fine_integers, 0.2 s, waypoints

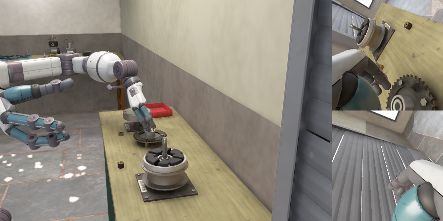R 617 -520 359, 99 -3 11, 1 -91 -41, 119, tips 21 -14 152, 30 130 154, 6 130 155. L 814 126 87, 44 3 -90, -7 100 0, 61, tips 21 -17 153, 30 -99 155, 5 -99 154. Base. Camera 765 -1168 541, 9 95 -30, 100 -10 -1
61723,-52012,35853,-18764,4329,-21048,11900,2128,-1357,15191,2995,12961,15360,574,13028,15451,81441,12626,8684,-942,26830,274,6128,2125,-1734,15329,3004,-9883,15470,539,-9919,15399,0,0,0

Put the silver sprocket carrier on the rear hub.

61740,-52020,35828,-18766,4331,-21045,11900,2125,-1353,15192,2996,12954,15362,572,13023,15453,81442,12626,7780,-955,26837,280,6135,2139,-1741,15319,3001,-9936,15428,541,-9925,15394,10,1,1
